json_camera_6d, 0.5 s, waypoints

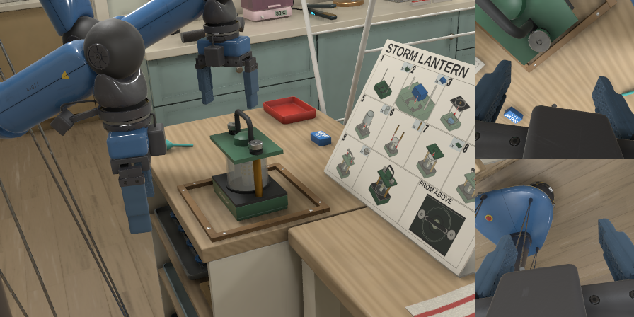R -135 66 817, 9 91 40, 10 39 -92, 94. L -17 -119 1157, 10 91 40, -86 -13 50, 94. Base. Camera 539, -8 -91 -40
{"right": {"position": [-0.135, 0.066, 0.817], "rotation": [0.991, -0.122, 0.059, 0.102, 0.390, -0.915], "gripper": 0.094}, "left": {"position": [-0.017, -0.119, 1.157], "rotation": [-0.508, 0.387, -0.770, -0.856, -0.128, 0.500], "gripper": 0.094}, "base": [0.000, 0.000, 0.000]}

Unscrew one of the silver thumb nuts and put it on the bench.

{"right": {"position": [-0.135, 0.067, 0.817], "rotation": [0.992, -0.112, 0.061, 0.100, 0.394, -0.914], "gripper": 0.094}, "left": {"position": [-0.005, -0.087, 1.142], "rotation": [-0.506, 0.387, -0.771, -0.857, -0.126, 0.500], "gripper": 0.054}, "base": [0.000, 0.000, 0.000]}
